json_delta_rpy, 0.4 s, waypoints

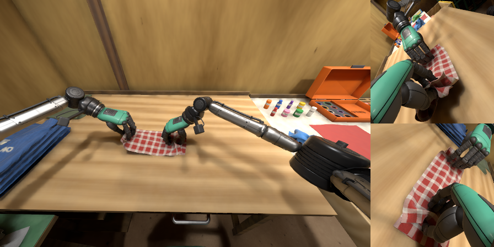R 519 49 836, 0 3 -100, 2 100 3, 34, tips 15 21 124, 21 69 125, 4 69 125, -12 71 122, -28 73 109. L 525 244 873, -1 -19 -98, 2 98 -19, 0, tips 15 -45 121, 28 -52 125, 4 -55 126, -13 -48 122, -28 -50 109. Base. Head 0 32. Camera 165 0 1260, 75 0 -66, 0 -100 0

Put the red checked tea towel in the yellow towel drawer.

{"right": {"position": {"x": 0.0, "y": -6.0, "z": 0.0}, "rotation": {"roll": -0.6, "pitch": 0.0, "yaw": 0.0}, "grip": 0.58, "thumb": {"thumb_x": -0.1, "thumb_y": -13.7, "thumb_z": 0.0}, "index": {"index_x": 0.0, "index_y": 8.4, "index_z": 0.0}, "middle": {"middle_x": 0.0, "middle_y": 8.7, "middle_z": 0.0}, "ring": {"ring_x": 0.0, "ring_y": 8.1, "ring_z": 0.0}, "little": {"little_x": 0.0, "little_y": 8.0, "little_z": 0.0}}, "left": {"position": {"x": 0.7, "y": 0.2, "z": -0.3}, "thumb": {"thumb_x": 4.6, "thumb_y": -25.0, "thumb_z": -13.7}, "index": {"index_x": -8.6, "index_y": 15.2, "index_z": -7.7}, "middle": {"middle_x": 0.6, "middle_y": 10.6, "middle_z": -5.0}, "ring": {"ring_x": 0.1, "ring_y": 0.3, "ring_z": -0.1}, "little": {"little_x": 0.0, "little_y": -0.9, "little_z": 0.0}}, "base": {"forward": 0.1, "left": 0.6, "turn_left": 0.0}, "head": {"pan": -0.1, "tilt": 0.1}}
